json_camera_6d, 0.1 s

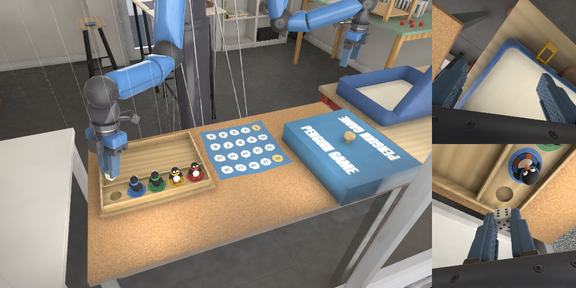R -287 73 761, -9 87 49, 89 29 -34, 21. L 565 -358 1191, 0 77 64, 70 -46 55, 94. Base. Camera 655, 0 -77 -64
{"right": {"position": [-0.287, 0.073, 0.761], "rotation": [0.440, -0.406, 0.801, 0.893, 0.292, -0.343], "gripper": 0.021}, "left": {"position": [0.565, -0.358, 1.191], "rotation": [-0.714, -0.445, 0.541, 0.700, -0.457, 0.548], "gripper": 0.094}, "base": [0.000, 0.000, 0.000]}

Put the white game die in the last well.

{"right": {"position": [-0.288, 0.090, 0.770], "rotation": [0.440, -0.407, 0.801, 0.893, 0.291, -0.343], "gripper": 0.000}, "left": {"position": [0.565, -0.358, 1.191], "rotation": [-0.714, -0.445, 0.541, 0.700, -0.457, 0.548], "gripper": 0.094}, "base": [0.000, 0.000, 0.000]}
